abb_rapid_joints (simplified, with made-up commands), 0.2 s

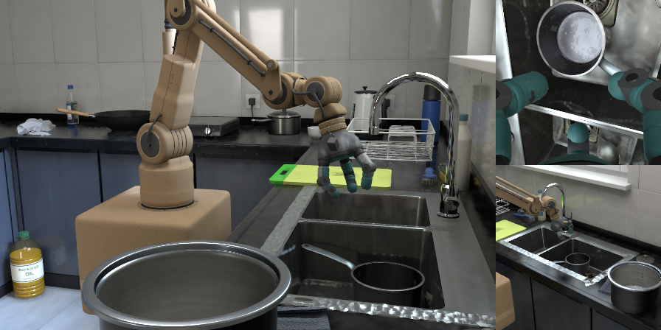R joints 19 18 125 -5 69 -169, 560 -198 277, 32 -19 -93, -82 44 -37, 59, tips 0 -40 120, 34 20 120, -35 20 119. Torso joints 17. Camera 652 -1364 569, -26 94 -21, 96 27 -2
MoveAbsJ [18.8,18.0,125.4,-4.8,68.8,-169.4], v10, fine, tool0;
g_MoveTo 59.0;
Set_thumb [0.0,-39.9,119.6];
Set_index [34.2,19.8,120.2];
Set_middle [-34.9,20.2,119.4];
Set_torso [17.5];

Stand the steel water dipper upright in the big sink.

Stop;
